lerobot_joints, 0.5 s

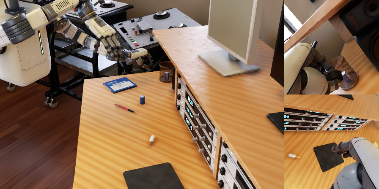R joints 114 7 -84 92 -103 95 -96, 437 74 398, 0 0 -100, 100 0 0, 96, tips 15 -12 123, 21 106 124, 4 106 125, -13 107 122, -28 104 102. L joints -38 47 19 115 -23 -69 91, 319 540 133, 25 49 -84, -35 -76 -55, 3, tips 15 -35 125, 15 -60 125, 7 -45 63, -10 -43 56, -22 -42 51. Torso joints 588. Camera 1234 -877 916, -49 72 -49, 83 55 -2
{"right_j1.pos": 113.9, "right_j2.pos": 6.7, "right_j3.pos": -83.7, "right_j4.pos": 92.0, "right_j5.pos": -102.8, "right_j6.pos": 95.1, "right_j7.pos": -95.9, "right_grip.pos": 100, "right_thumb_x.pos": 14.9, "right_thumb_y.pos": -12.0, "right_thumb_z.pos": 123.1, "right_index_x.pos": 21.1, "right_index_y.pos": 105.6, "right_index_z.pos": 124.2, "right_middle_x.pos": 3.9, "right_middle_y.pos": 106.3, "right_middle_z.pos": 125.3, "right_ring_x.pos": -12.6, "right_ring_y.pos": 106.7, "right_ring_z.pos": 121.6, "right_little_x.pos": -28.2, "right_little_y.pos": 104.3, "right_little_z.pos": 102.2, "left_j1.pos": -37.7, "left_j2.pos": 46.6, "left_j3.pos": 18.8, "left_j4.pos": 115.1, "left_j5.pos": -23.4, "left_j6.pos": -69.2, "left_j7.pos": 91.2, "left_grip.pos": 3, "left_thumb_x.pos": 15.1, "left_thumb_y.pos": -34.5, "left_thumb_z.pos": 124.7, "left_index_x.pos": 15.5, "left_index_y.pos": -60.2, "left_index_z.pos": 125.5, "left_middle_x.pos": 6.7, "left_middle_y.pos": -44.7, "left_middle_z.pos": 63.2, "left_ring_x.pos": -10.2, "left_ring_y.pos": -42.6, "left_ring_z.pos": 55.7, "left_little_x.pos": -22.1, "left_little_y.pos": -42.0, "left_little_z.pos": 50.6, "t1.pos": 588.2}

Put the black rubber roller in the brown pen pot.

{"right_j1.pos": 113.9, "right_j2.pos": 6.7, "right_j3.pos": -83.7, "right_j4.pos": 92.0, "right_j5.pos": -102.8, "right_j6.pos": 95.1, "right_j7.pos": -95.9, "right_grip.pos": 100, "right_thumb_x.pos": 14.9, "right_thumb_y.pos": -12.0, "right_thumb_z.pos": 123.1, "right_index_x.pos": 21.1, "right_index_y.pos": 105.6, "right_index_z.pos": 124.3, "right_middle_x.pos": 3.9, "right_middle_y.pos": 106.3, "right_middle_z.pos": 125.3, "right_ring_x.pos": -12.6, "right_ring_y.pos": 106.7, "right_ring_z.pos": 121.6, "right_little_x.pos": -28.2, "right_little_y.pos": 104.3, "right_little_z.pos": 102.2, "left_j1.pos": -34.8, "left_j2.pos": 47.4, "left_j3.pos": 20.7, "left_j4.pos": 106.8, "left_j5.pos": -24.7, "left_j6.pos": -67.1, "left_j7.pos": 93.3, "left_grip.pos": 0, "left_thumb_x.pos": 16.0, "left_thumb_y.pos": -49.2, "left_thumb_z.pos": 119.6, "left_index_x.pos": 17.5, "left_index_y.pos": -46.5, "left_index_z.pos": 120.6, "left_middle_x.pos": 6.6, "left_middle_y.pos": -44.8, "left_middle_z.pos": 63.1, "left_ring_x.pos": -10.7, "left_ring_y.pos": -42.0, "left_ring_z.pos": 56.2, "left_little_x.pos": -21.7, "left_little_y.pos": -42.0, "left_little_z.pos": 50.6, "t1.pos": 588.4}
